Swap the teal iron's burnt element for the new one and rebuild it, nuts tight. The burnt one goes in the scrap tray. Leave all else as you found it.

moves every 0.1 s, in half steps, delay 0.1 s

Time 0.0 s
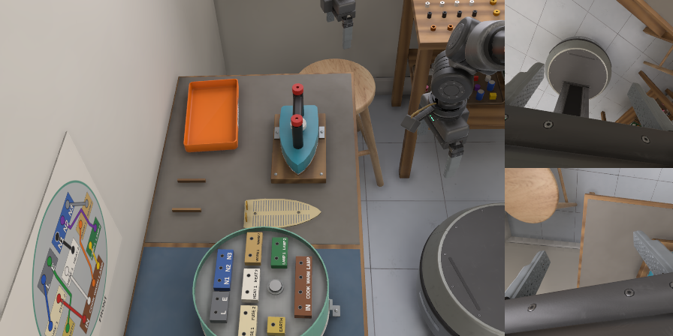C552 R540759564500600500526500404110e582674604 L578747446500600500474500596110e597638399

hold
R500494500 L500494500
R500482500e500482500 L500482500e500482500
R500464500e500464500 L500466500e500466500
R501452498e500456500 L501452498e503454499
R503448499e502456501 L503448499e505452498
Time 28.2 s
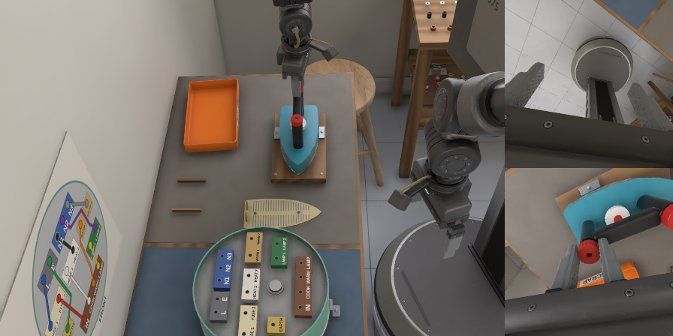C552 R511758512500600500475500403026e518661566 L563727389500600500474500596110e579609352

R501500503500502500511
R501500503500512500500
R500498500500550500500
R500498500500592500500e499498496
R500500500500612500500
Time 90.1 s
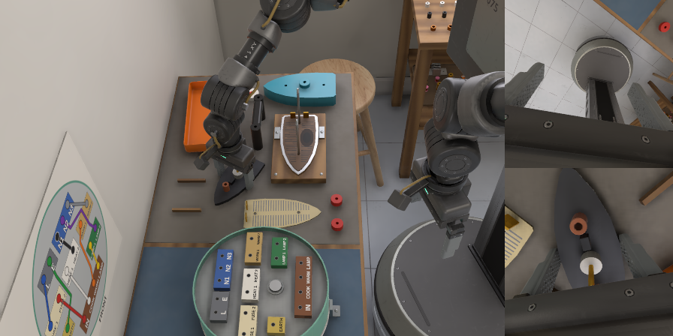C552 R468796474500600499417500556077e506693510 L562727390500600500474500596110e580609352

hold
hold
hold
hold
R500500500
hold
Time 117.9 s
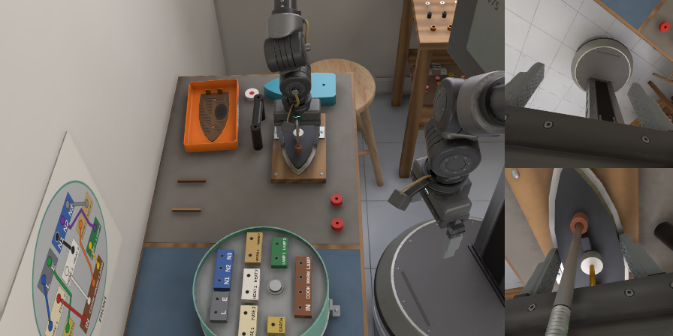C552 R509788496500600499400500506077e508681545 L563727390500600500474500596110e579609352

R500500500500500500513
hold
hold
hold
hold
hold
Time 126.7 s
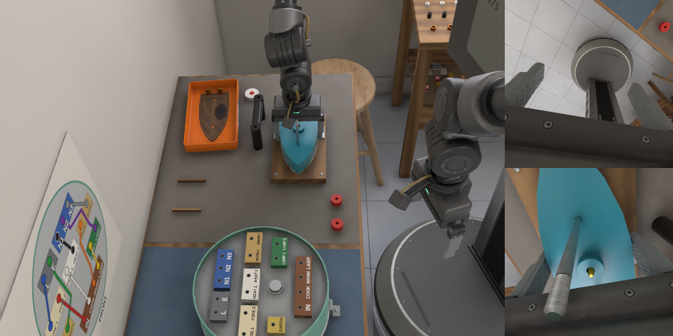C552 R509786498500600500400500506096e508680546 L563727390500600500474500596110e579609352

R500502500500500500514
hold
hold
hold
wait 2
R500476500
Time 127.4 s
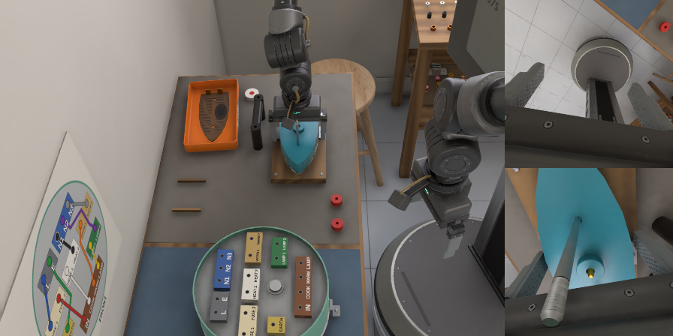C552 R509786498500600500400500506110e508680546 L563727390500600500474500596110e579609352

R500452500
R500430500
R500416500500502500500
R498404506500514500500e511430523
R492400516501528498460e518426529
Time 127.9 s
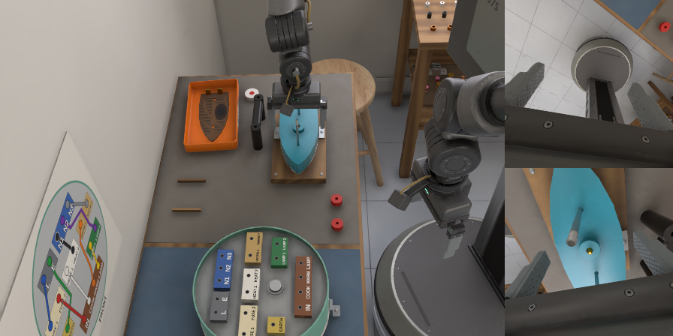C552 R509773497499600500400500507110e509671549 L563727390500600500474500596110e579609352

R479406537501540498460e528432550
R465422560500548500460
R454456579500550500468
R446488591501552498500
R442518596501552498500
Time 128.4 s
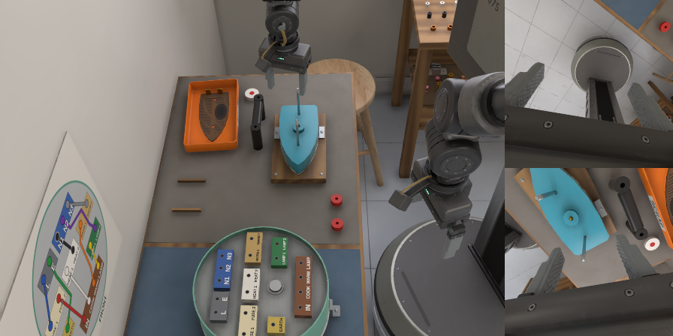C552 R502751509500600499409500542062e517657563 L563727389500600500474500596110e579609352

R442536595502552501500
R447550588502550501500e517532536
R450558584502550501500e512532525
R454568579499550502500e509536518
R456576574499550502500e504548512
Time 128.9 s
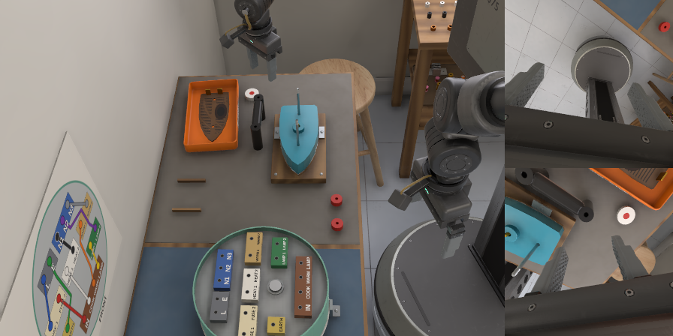C552 R488761533501600500438501578059e523664574 L563727390500600500474500596110e579609352

R461580565502548501500e496550501
R467582554502542501500
R476572532501528503500
R489554515499512502500
R497528503
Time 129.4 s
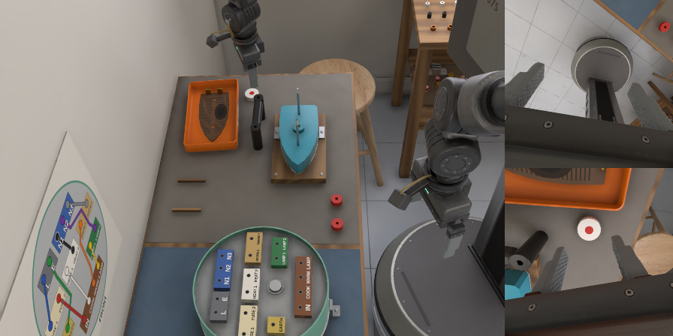C552 R479781549501600500473500596059e522676575 L562727390500600500474500596110e579609352

R500508500
R501498498501500503500
hold
hold
R501514496
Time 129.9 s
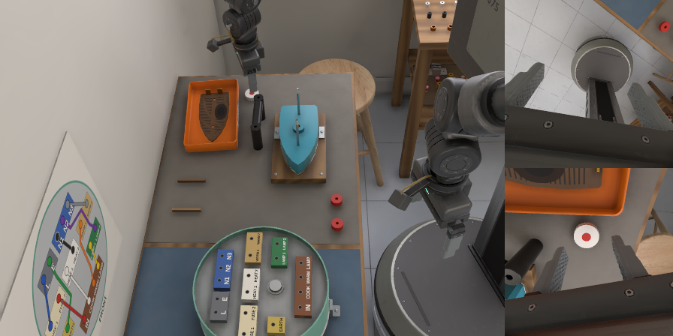C552 R478784550500600500474500597059e522679574 L563727390500600500474500596110e579609352

R502530494
R502544494
R501548496
R500538500
R502524501
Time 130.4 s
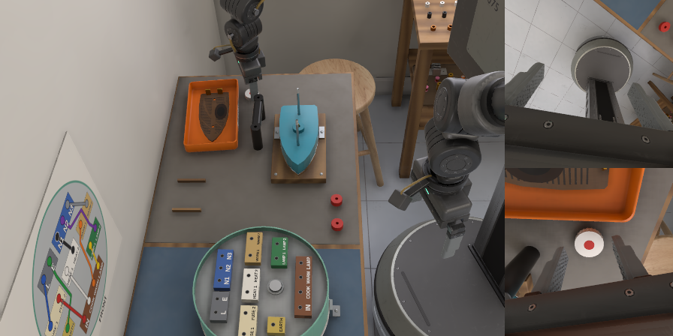C552 R479793549500600500474500597059e521684572 L563727390500600500474500596110e579609352

hold
hold
R500500500
R500500500500500500466
hold
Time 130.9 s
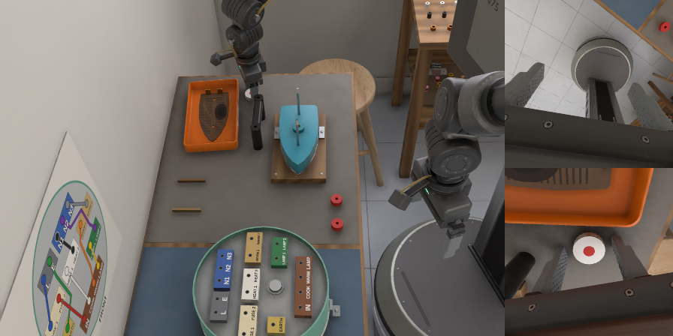C552 R479796549500600500474500597059e520686571 L563727390500600500474500596110e579609352

hold
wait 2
R500500500
hold
hold
R500478500
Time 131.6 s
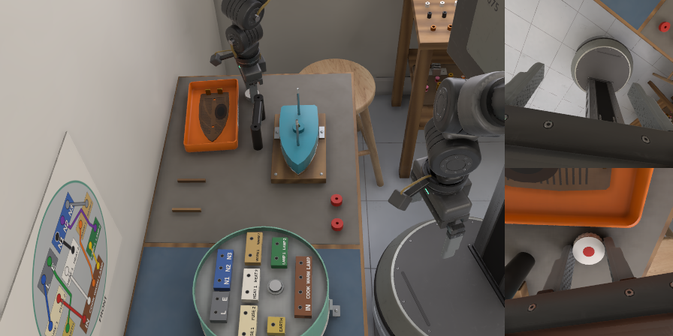C552 R479796549500600500474500597039e520686571 L563727390500600500474500596110e579609352

R501452496500496500500
R510424484500482500500
R520406471501464498500
R530402455501452498500
R536408445501448498500
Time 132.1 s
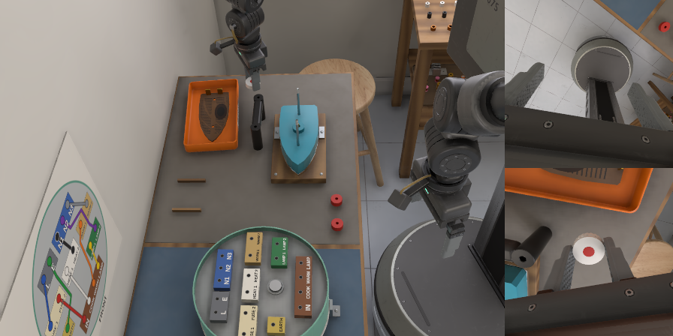C552 R481779544499600500457500591039e522677575 L563727390500600500474500596110e579609352

R542418434500446500500
R544426426501446498500
R549432419501444498500
R552438416501446498500
R556448411498446499500e481460462
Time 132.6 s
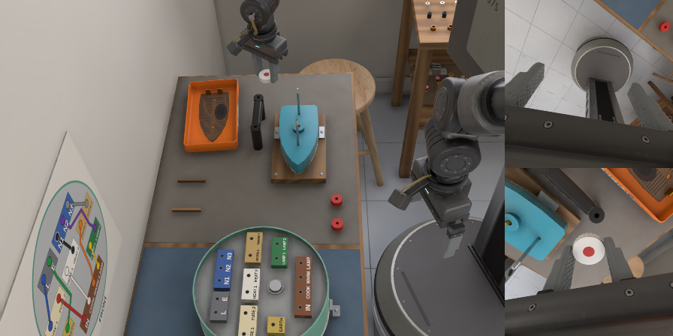C552 R493759526499600500420499560039e522665573 L563727390500600500474500596110e579609352

R556458409499446497500e475462449
R558480410501446498500e468478438
R555502413501450498500e465494429
R542536432500460500500e467524442
R525562458498474499500
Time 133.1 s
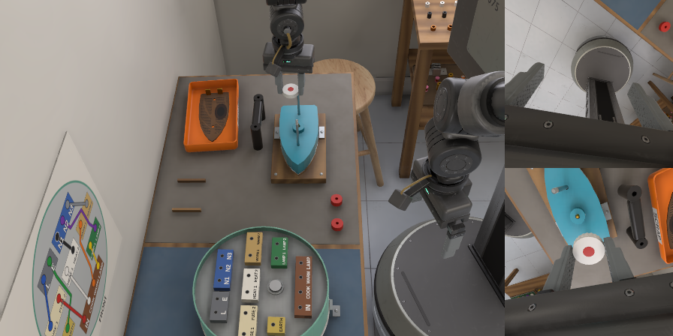C552 R507753503500600500401500516039e515657559 L563727389500600500474500596110e579609352

R510572482498488499500
R504568495
R502558501
R502546501
R500524500
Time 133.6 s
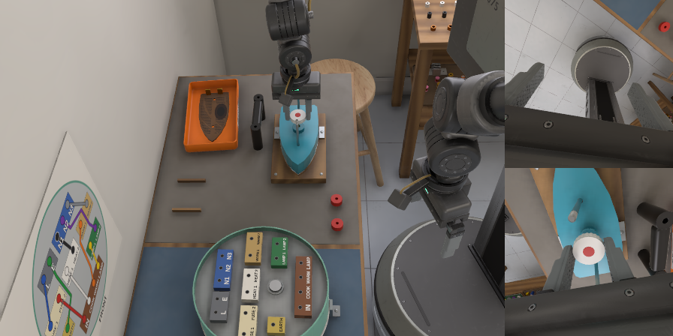C552 R509770499500600500400500508039e510670552 L563727390500600500474500596110e579609352

R500508500
hold
hold
R498504499
R498508499
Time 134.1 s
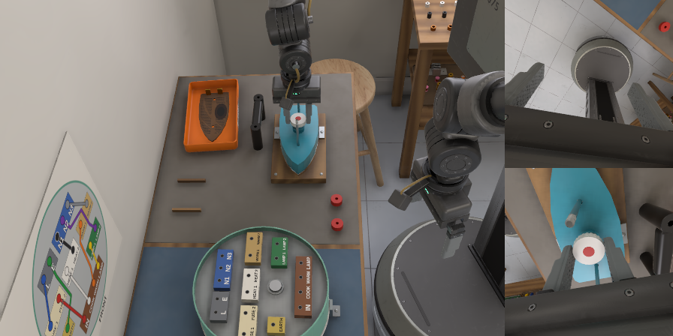C552 R509772499500600500400500508039e510672552 L563727390500600500474500596110e579609352

R498512499
R499512502
R499512502
R502512501
hold
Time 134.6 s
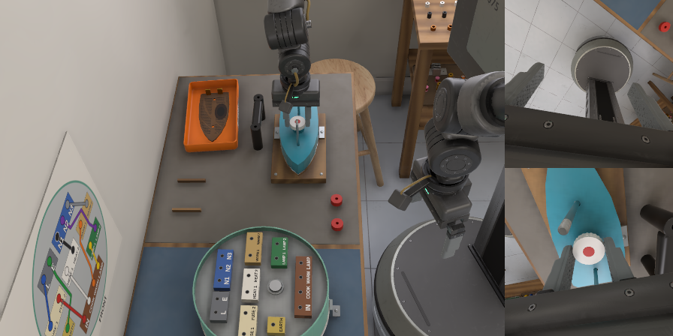C552 R509775500500600500400500508039e510674552 L563727390500600500474500596110e579609352

R500502500
hold
R500500500
R500500500500500500513
hold
hold
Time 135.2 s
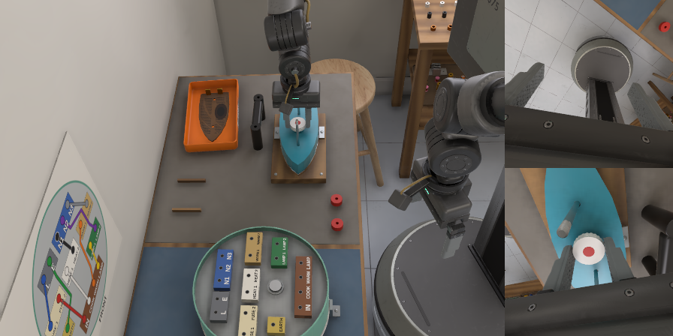C552 R509776500500600500400500508044e510675552 L563727390500600500474500596110e579609352

hold
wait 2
R500480500
R500458500
R500436500
R502426501500500500494
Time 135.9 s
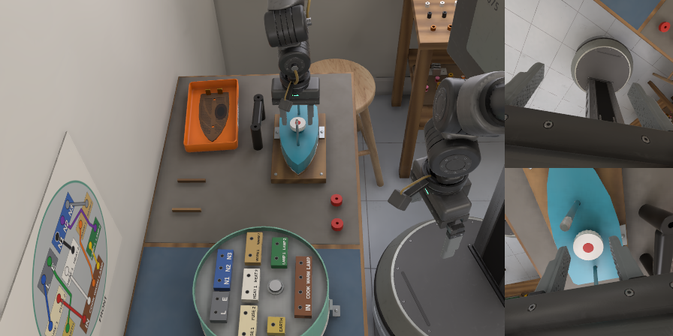C552 R509772500500600500400500508052e510672552 L562727390500600500474500596110e579609352

R499426502e509444510
R492438504
R474470514
R453506526
R435534537
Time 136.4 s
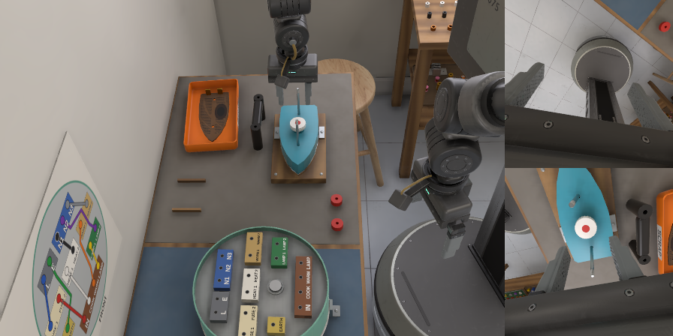C552 R507756501500600500400500508050e513661555 L563727389500600500474500596110e579609352

R424550542
R424554542
R430554539
R445542530
R462528519
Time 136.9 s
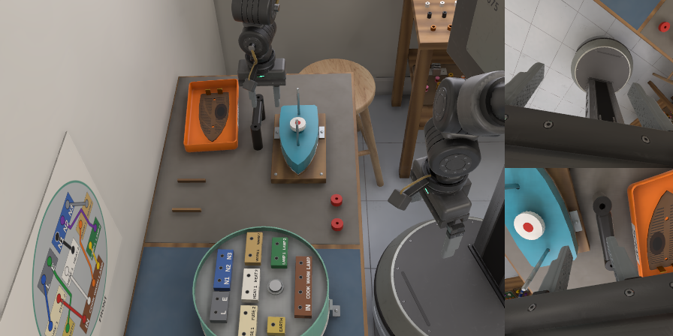C552 R488768511501600500400501508046e513669558 L563727390500600500474500596110e579609352

R482514511
hold
R500500500
hold
hold
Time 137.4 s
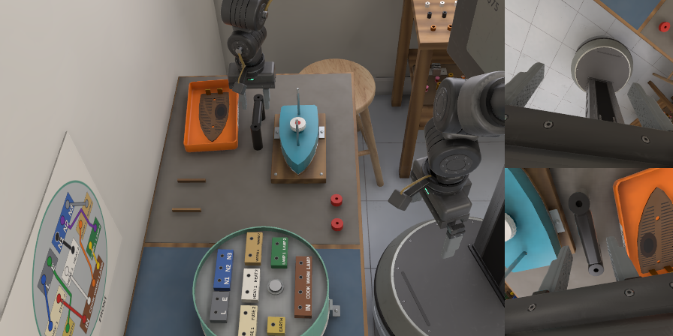C552 R483772514500600500400500508046e513672558 L563727390500600500474500596110e579609352

hold
R502518501
R501538503500502500500
R501554503
R500558500e494530485
R500546500
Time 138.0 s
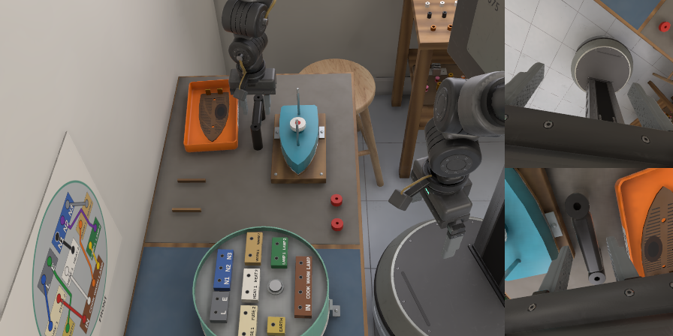C552 R483779514500600500400500509046e512676557 L563727390500600500474500596110e579609352

R500528500
R500512500
hold
hold
R500500500500500500464
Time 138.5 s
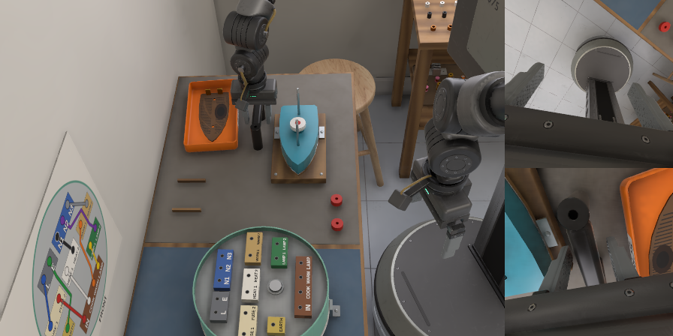C552 R483786514500600500400500509046e511680555 L563727390500600500474500596110e579609352

hold
hold
hold
hold
hold
R503474499
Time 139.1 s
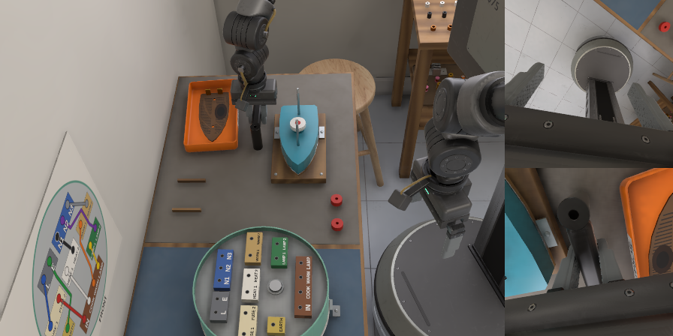C552 R483786514500600500400500509024e511680555 L563727390500600500474500596110e579609352

R503446497
R511414493
R523394489
R536386481500498500500
R550388472e512432508
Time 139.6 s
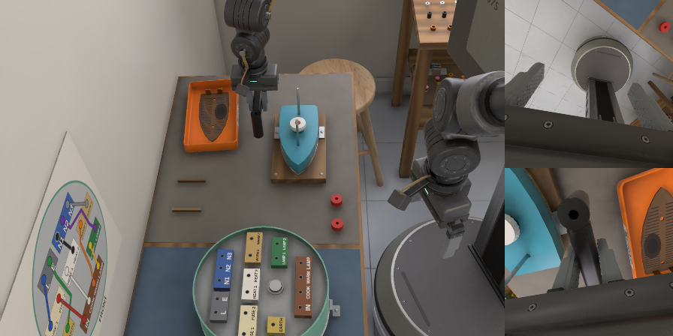C552 R485770513500600500400500509024e513670558 L562727390500600500474500596110e579609352

R560398466e511434499
R569408460e509438492
R574424457501498498500e505446485
R573446459e503444473
R555484470e498464474
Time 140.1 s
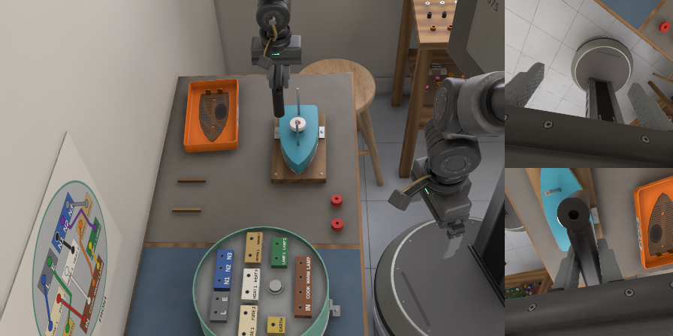C552 R501745504499600500400499508024e516654559 L563727390500600500474500596110e579609352

R531514483
R513520492
hold
hold
hold
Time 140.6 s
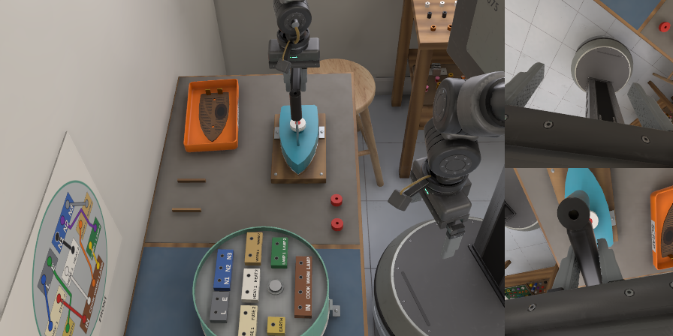C552 R509745500500600500400500507024e515651555 L562727390500600500474500596110e579609352

hold
hold
R498506499
R500512500
R502520501
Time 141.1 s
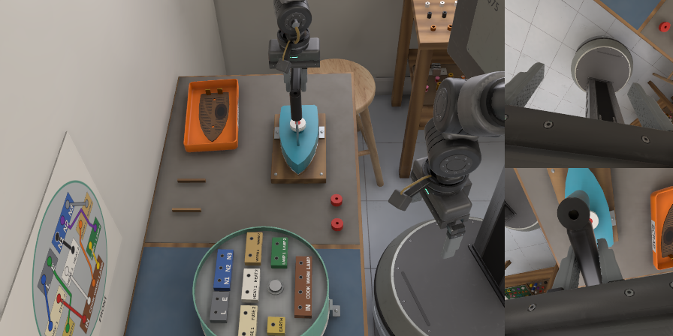C552 R509745499500600500400500507024e515651555 L563727390500600500474500596110e579609352

R500522500
R500522500
R501518498
hold
R500502500
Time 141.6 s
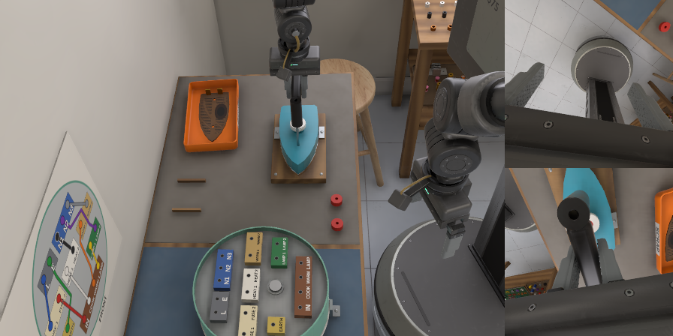C552 R509751499500600500400500507024e513655554 L563727390500600500474500596110e579609352

hold
hold
R500516500
R500536500
R500552500
R500558500
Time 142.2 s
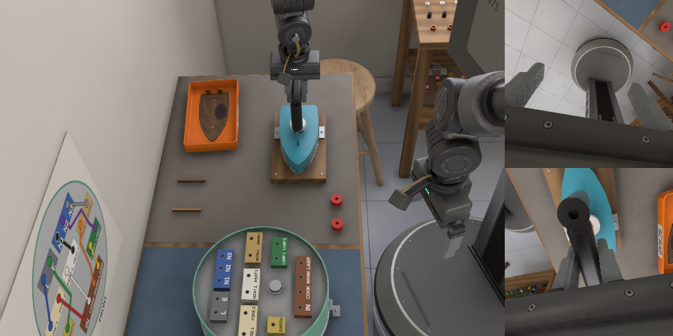C552 R509755499500600500400500507024e512658553 L563727390500600500474500596110e579609352

R500558500
R500552500
R500536500
R500520500
R500508500
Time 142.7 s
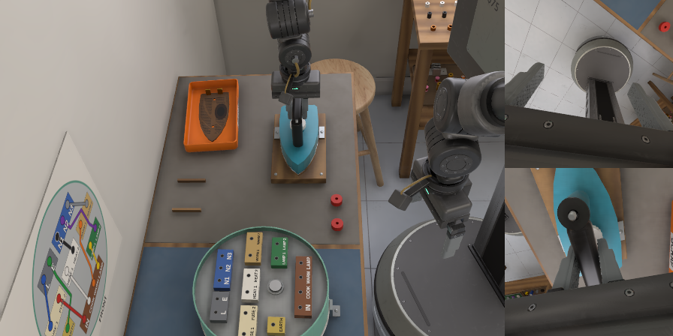C552 R509769499500600500400500507024e510668552 L563727390500600500474500596110e579609352

hold
hold
hold
R500500500500500500516
hold
hold
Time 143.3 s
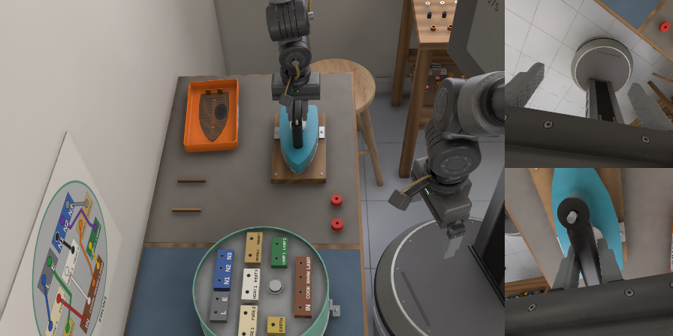C552 R509770499500600500400500507027e510669552 L563727390500600500474500596110e579609352

hold
hold
hold
R500480500e501478496
R501456496500500500503
R505428485500498500500
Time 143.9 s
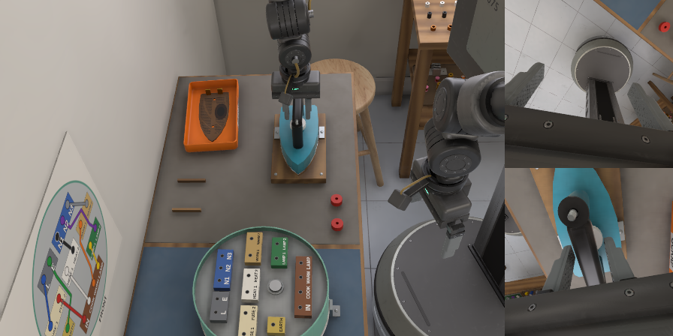C552 R509767499500600500400500507040e510667551 L562727390500600500474500596110e579609352

R511418468500496500500
R519436439500494500500
R525466414501494498500
R528496398501494498500
R528518398500494500500e481510384
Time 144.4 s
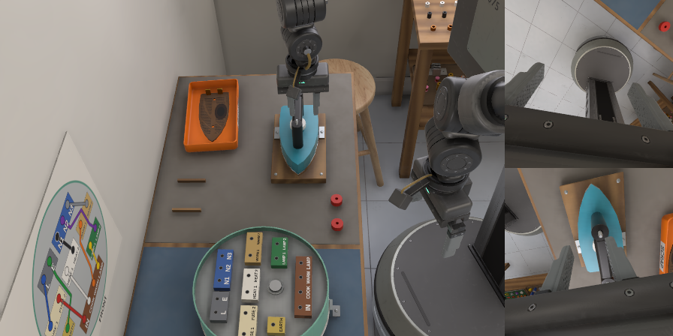C552 R513752485500600500400500503043e509656542 L563727390500600500474500596110e579609352

R530534400500492500500e485522383
R531542403500492500500e490532387
R530548405500494500500e496542393
R527552408500494500500e503546399
R527560410497492501500e510552402
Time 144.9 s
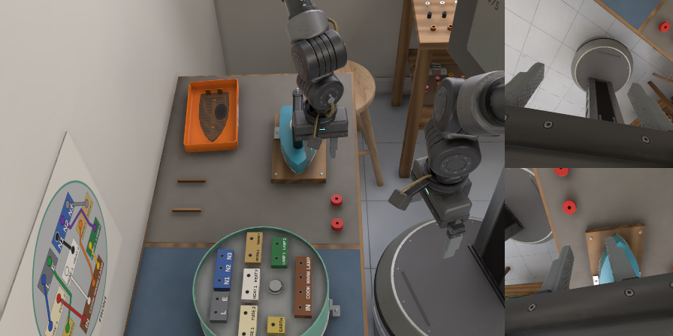C552 R521763459500600501400500497043e505662512 L563727390500600500474500596110e579609352

R525562414497492501500
R525568420500494500500
R520568429500496500500
R515560450497496501500
R506544475
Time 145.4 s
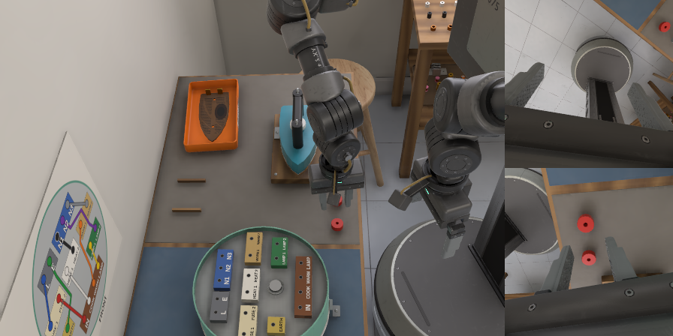C552 R527780438500600501400500491043e510677488 L563727389500600500474500596110e579609352

R503524492
R501508498500500500500
hold
R500498500
hold
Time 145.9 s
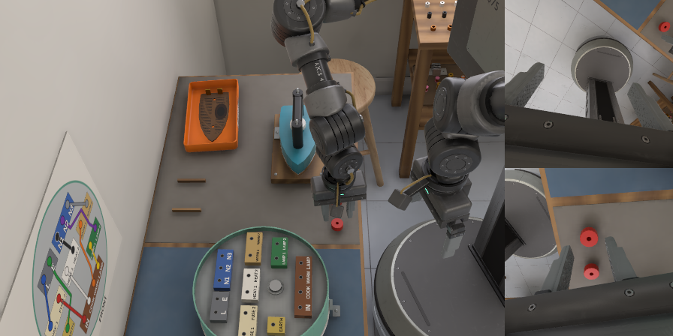C552 R528784435500600500400500491043e511682484 L563727390500600500474500596110e579609352

hold
hold
R499498502
hold
hold
hold
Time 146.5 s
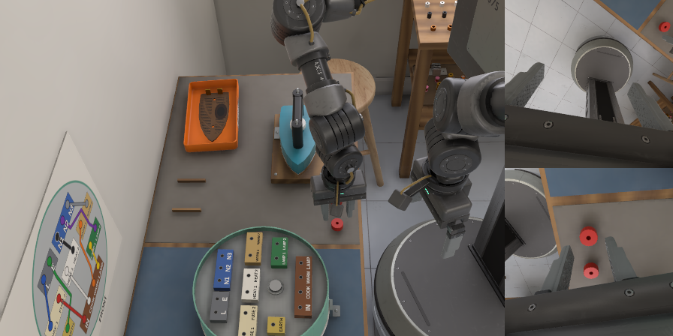C552 R527784436500600500400500491043e511682484 L563727389500600500474500596110e579609352

R500516500
R500530500
R502544501
R500546500
R499538502
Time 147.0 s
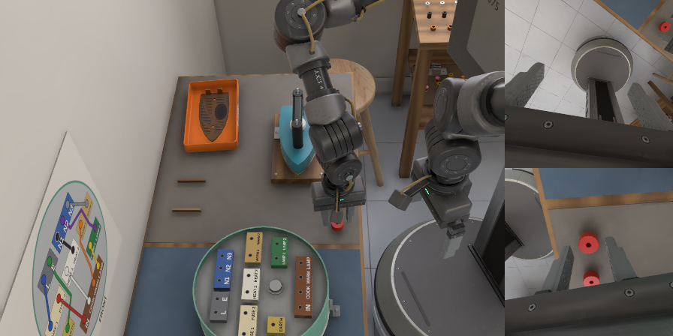C552 R528791436500600500400500491043e512686484 L563727389500600500474500596110e579609352

R499524502
hold
hold
hold
R500500500500500500469
hold
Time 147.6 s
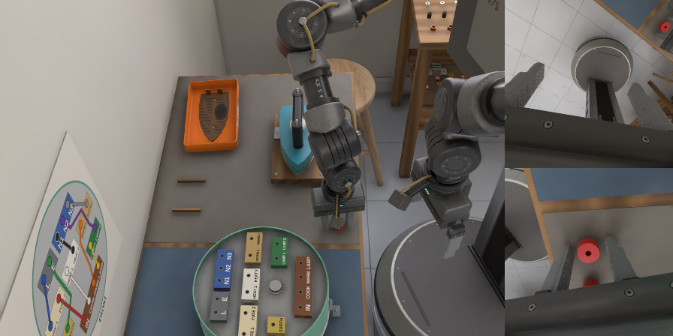C552 R527795436500600500400500491043e513690483 L563727389500600500474500596110e579609352

hold
hold
hold
hold
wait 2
R499476504500498500500
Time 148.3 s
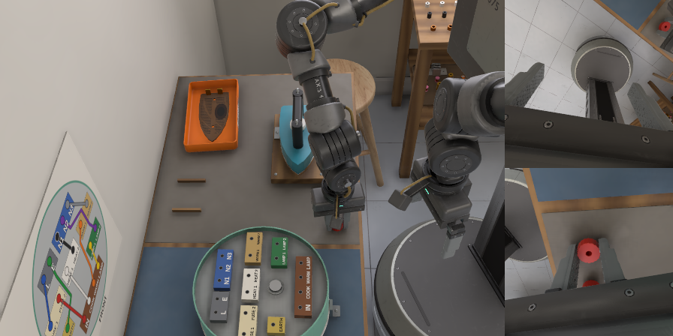C552 R527795436500600500400500491027e513690483 L563727389500600500474500596110e579609352

R496452511500494500500
R485432537500474500500
R476424564500450500500
R468418580500434500500
R466418588500428500500e483408581
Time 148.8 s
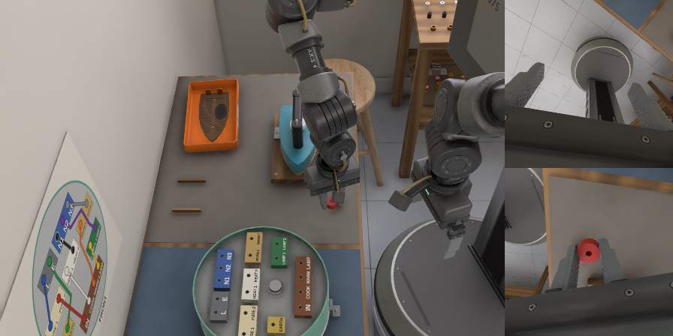C552 R524780445499600499406499466027e509679491 L563727389500600500474500596110e579609352

R466422588501428498500
R467422590503428499500
R467422590502428501500
R465426590500428500500
R465426590501428498500
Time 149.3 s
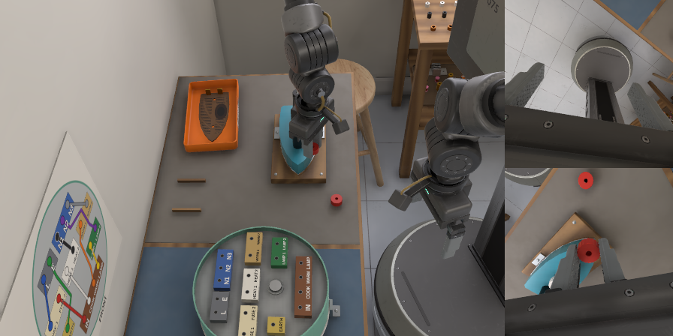C552 R515760469499600500447499415027e506657515 L563727389500600500474500596110e580609352

R467432584503436499500e523438588
R475446568502456501500e523450569
R482462547500476500500
R492482525
hold
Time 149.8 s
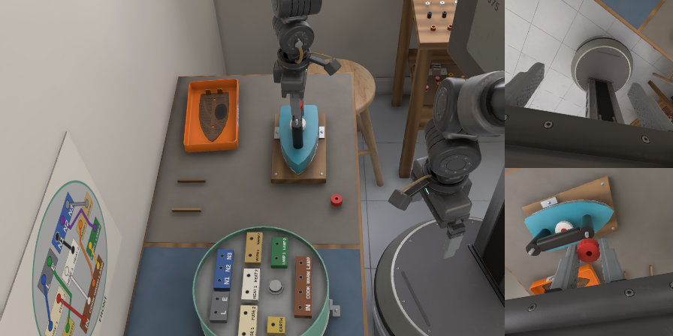C552 R508745486500600499485499401027e512643537 L563727390500600500474500596110e579609352

R498500499502500501500
hold
hold
hold
hold
R502514501
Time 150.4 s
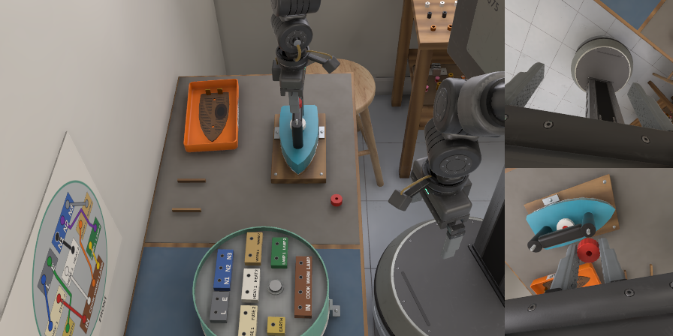C552 R508745486500600500485500401027e512642538 L563727389500600500474500596110e579609352

R502530501
R500542500
R498546499
R500540500
R500528500
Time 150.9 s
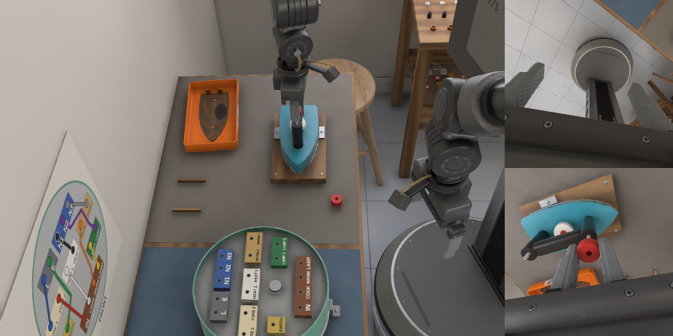C552 R508753486500600500485500401027e510648536 L563727390500600500474500596110e579609352

R502520501
R502518501
hold
hold
R500502500500548500500
